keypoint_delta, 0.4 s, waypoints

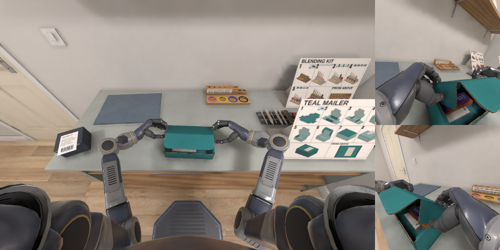R 134 490 323, -80 60 -1, -30 -38 88, 48, tips 15 16 125, 21 79 126, 4 79 125, -12 78 121, -27 81 109. L -106 488 346, 87 48 8, -10 34 -94, 29, tips 14 -24 124, 21 -66 125, 4 -70 126, -12 -63 122, -28 -65 110. Base. Head 0 52. Camera 606, 0 79 62, 100 0 0

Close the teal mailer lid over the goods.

R498505491503508478491484532t500488500i500515499m501519500r500512500l500511499 L480465499498504493498505503t501500500i500498500m500500500r500497500l500497500 B500500500
